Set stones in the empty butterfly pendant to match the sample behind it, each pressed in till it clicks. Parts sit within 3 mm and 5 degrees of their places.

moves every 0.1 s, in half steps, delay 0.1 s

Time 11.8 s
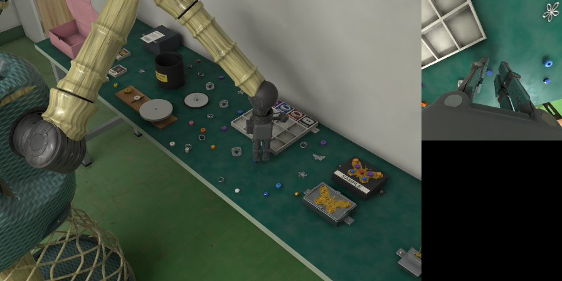C542 R529768534500600500502500400024e446631570

R499500498
hold
hold
hold
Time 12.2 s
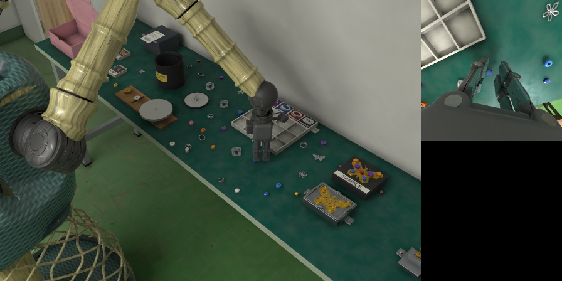C542 R529769534500600500502500400024e446631570

R498502501
R500506500
R500510500
R500510500
R499510498
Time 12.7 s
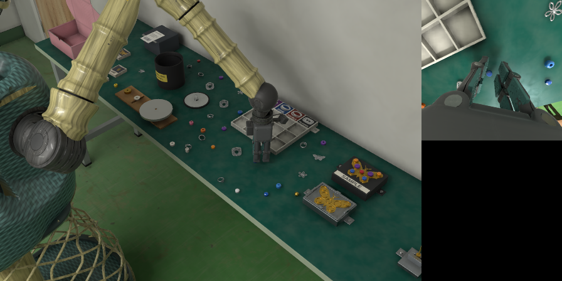C542 R529771534500600500502500400024e447632570

R499510498
R500510500
R500510500
R498510501
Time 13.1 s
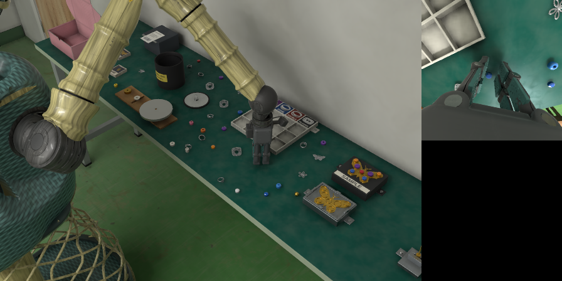C542 R529773534500600500502500400024e449633570

R498510501
R500510500
R500512500
R498512501
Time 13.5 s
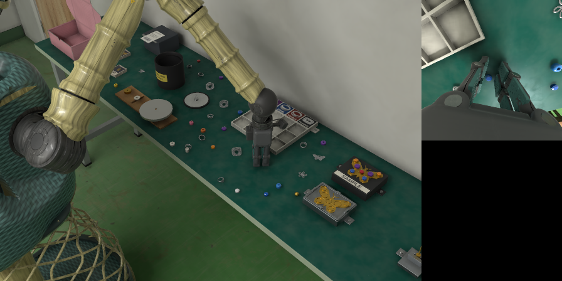C542 R529775534500600500502500400024e450633570

R500500500
hold
hold
hold
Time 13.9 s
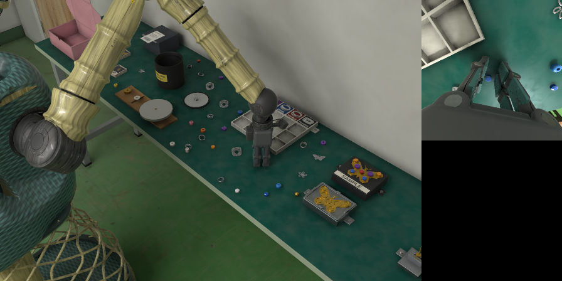C542 R529775534500600500502500400024e450633569

R498500501
hold
R498498501
R498496501
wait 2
